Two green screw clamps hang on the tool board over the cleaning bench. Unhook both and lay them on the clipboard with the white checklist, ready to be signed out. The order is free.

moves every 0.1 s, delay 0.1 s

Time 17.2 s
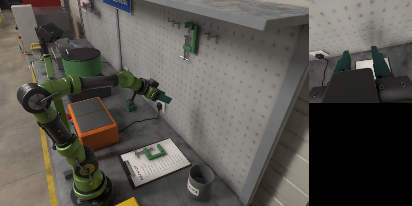C533 R514618450574556539546501411046e413577377

R511451510508500484500
R511451510508500484500
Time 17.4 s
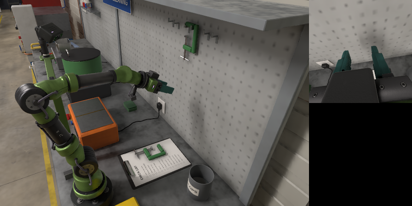C533 R517607452579544542547501412046e412578378

R512450510508499484500
R512451509508499484500
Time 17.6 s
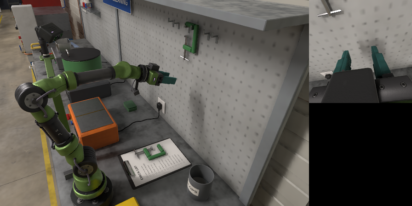C533 R519596454584532545547500412046e410578380

R512455509508500485500
R512460508507500487500
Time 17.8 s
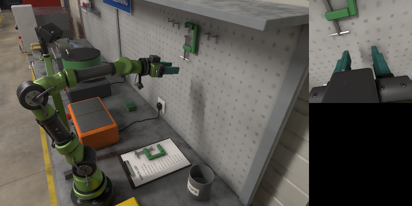C533 R522585457586519547548500412046e410578384

R510469506505500490500
R507480504504500493500
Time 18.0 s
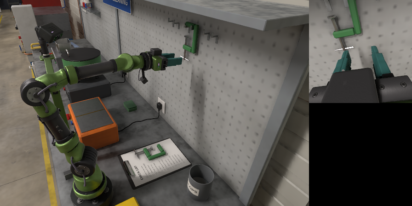C533 R525576458588508547548500412046e409578389

R504490502502500496500
R501497501
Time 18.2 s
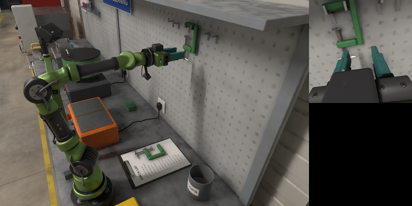C533 R526571459588502548548500412046e410578392

hold
hold
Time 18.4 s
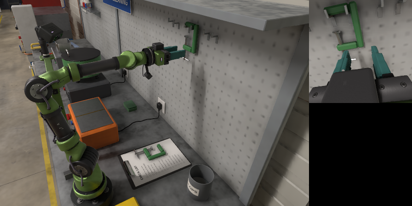C533 R527570460588500548548500412046e410578393

R506494503
R513489507
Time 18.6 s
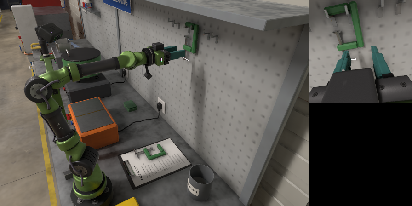C533 R527570460588500548548500412046e409578393

R522487512
R528487515
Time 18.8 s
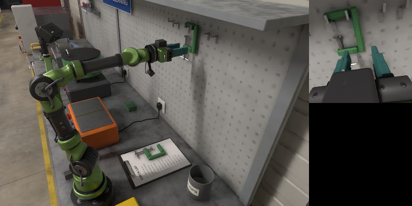C533 R531567462588500548548500412046e413577393

R526491514
R521497511
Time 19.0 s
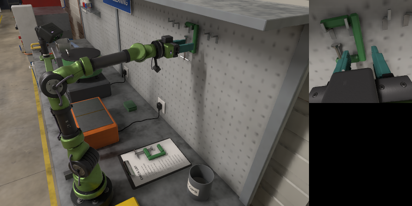C533 R537565465588501548548500412046e420576396

R515499508
R510500505e513499499
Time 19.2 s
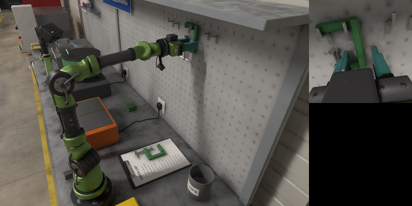C533 R541564468588501547547500412046e425575398

R507501505e515498491
R505500503e513498491
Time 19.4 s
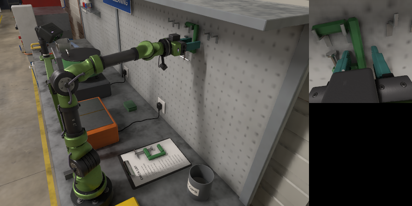C533 R543564469588500548548500412046e428575398

R502499501e505499496
Re501500499
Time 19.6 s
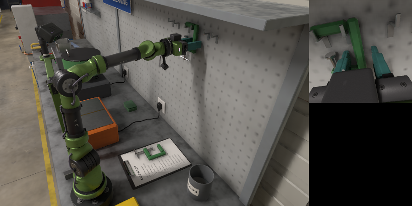C533 R544564469588500548548500412046e431575396

hold
hold
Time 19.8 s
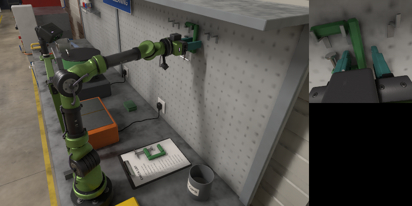C533 R544564469588500548548500412046e432574396

R500500500500500500460
R500500500500500500460
R500500500500500500460
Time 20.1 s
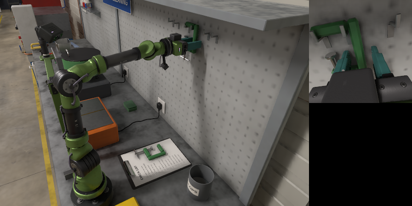C533 R544564469588500548548500412046e432574396

R500500500500500500463
hold
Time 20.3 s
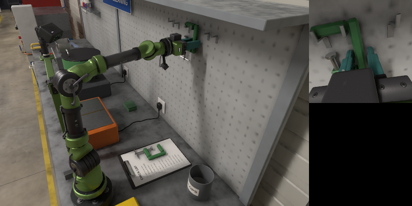C533 R544564469588500548548500412023e432574396

hold
hold
R500496500
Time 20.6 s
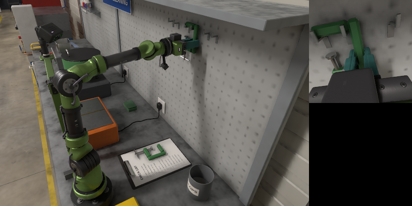C533 R544564469588500548548500412018e432574396

R500490500
R500486500
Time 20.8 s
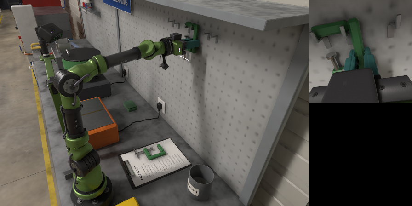C533 R544563469588501548548500412018e432574395

R500487500
R495490497
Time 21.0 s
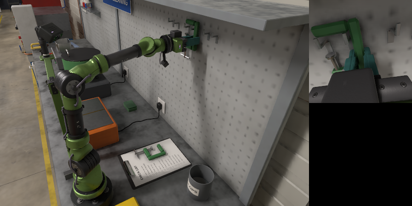C533 R544561469588501548548500412018e434574393

R488495493
R480497491
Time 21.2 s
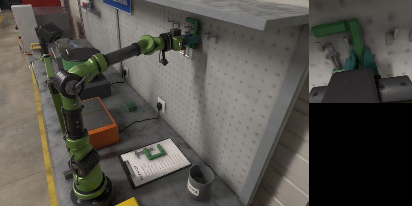C533 R543559468588501548548500412018e434574393

R476499487
R474505482499500504500
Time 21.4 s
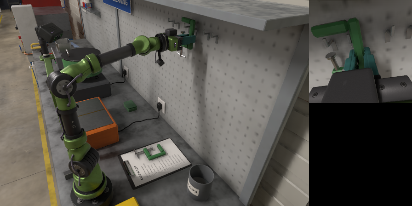C533 R538559466588500548548500412018e428574393

R474514478496500509500
R474523477494500512500
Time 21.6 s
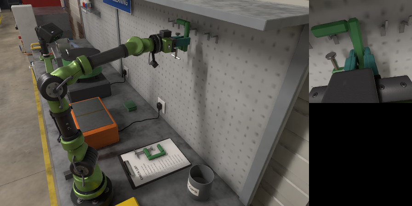C533 R532561462588505548548500412018e422575390

R477533474493501514500
R481541472493501515500
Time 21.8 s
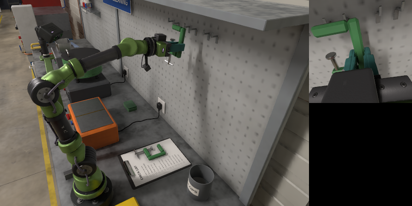C533 R526567457587516547548500412018e418576384

R485547473493501515500
R488550475492501515500
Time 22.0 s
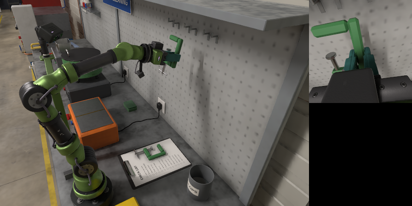C533 R522576450584528546548501412018e414577379

R490551476492501516500
R492551477492501516500e497502495
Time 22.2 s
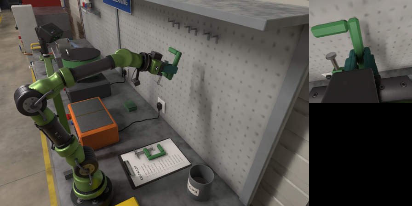C533 R520588445581540543547501412018e412578376

R494552479492501516500
R495552480492501516500
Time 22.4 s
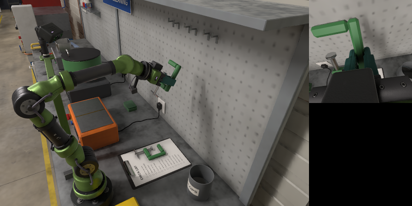C533 R518599440575553540546501411018e411578374

R496552481492500515500
R497552481493500515500
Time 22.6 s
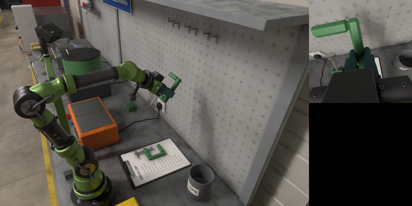C533 R517611436568564536546501411018e412578374

R497552482493501515500
R497552483492501515500
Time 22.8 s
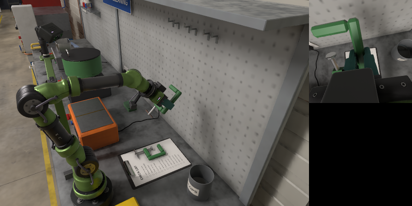C533 R516623432560573532546501411018e414577374

R497552484492501516500
R498551485493501516500
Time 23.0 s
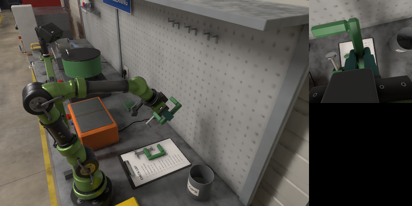C533 R516635428551582527545501411018e417576376

R498551486493500515500
R498551486492500515500
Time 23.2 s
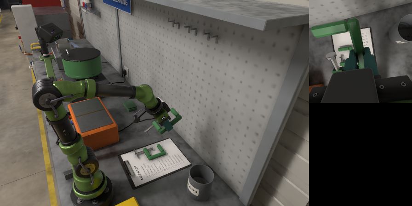C533 R516646425541589522545501410018e423575379

R498552488492501515500
R498552489493501515500
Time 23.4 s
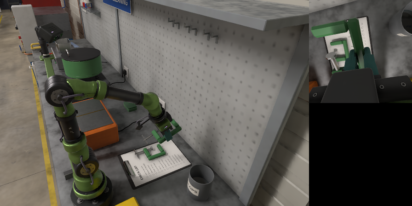C533 R515658422530594515544500410018e430574382

R498551490493500515500
R498549492493500515500
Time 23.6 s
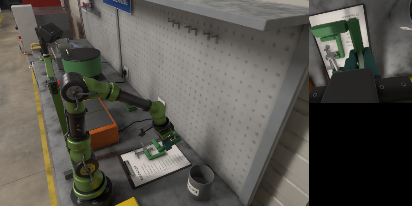C533 R515670420519598510544501410018e439574387

R498545494493501514500
R498538496495501511500
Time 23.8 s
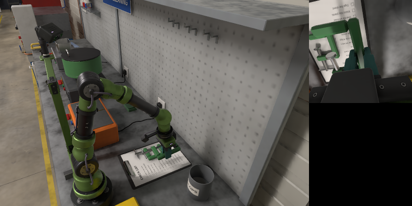C533 R514681418507600504544500410018e450576393

R499527498497500505500
R500516499
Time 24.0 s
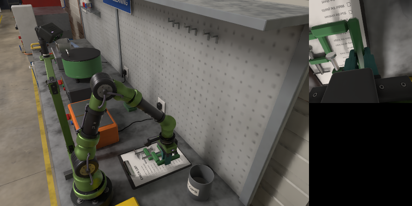C533 R514689417500600500543500410018e458579398

R500507500
hold
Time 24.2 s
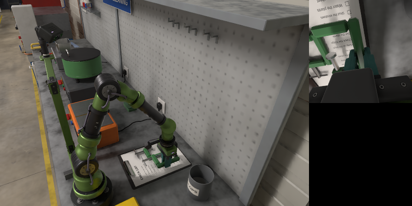C533 R514692417501600499543499410018e461580399

hold
R500504500501500501500
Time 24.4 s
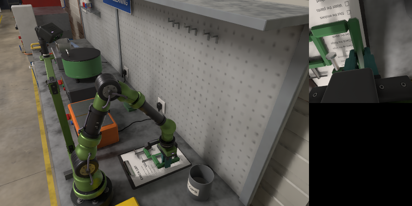C533 R514693417501600500543499410018e462580399

R500511500
R499517499500501500500
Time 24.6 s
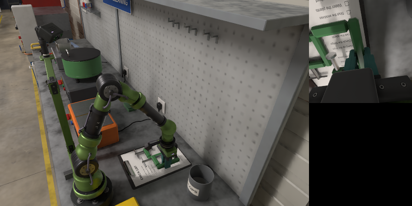C533 R514694417500600500543500410018e462580400

R499519499
R499516500
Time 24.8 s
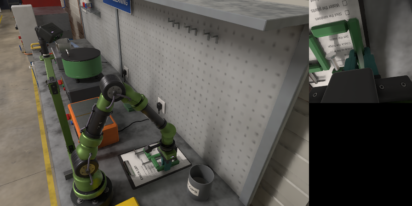C533 R514699417500600500542500409018e465582401

R500510500
R500507500
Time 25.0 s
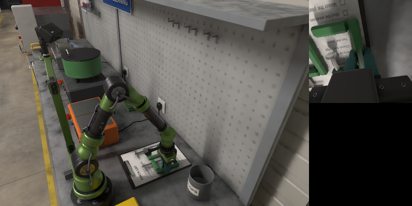C533 R514702417500600500542500409018e468583402

R500505500
hold
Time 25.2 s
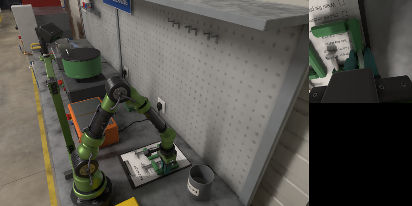C533 R514704417500600500542500409018e469584403

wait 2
R500501501500500500528
hold
R500500500
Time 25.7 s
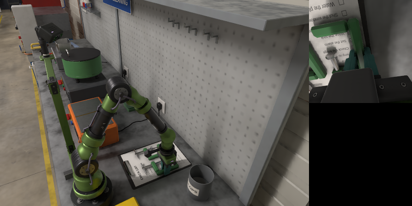C533 R514704417500600500542500409018e470584403

hold
hold
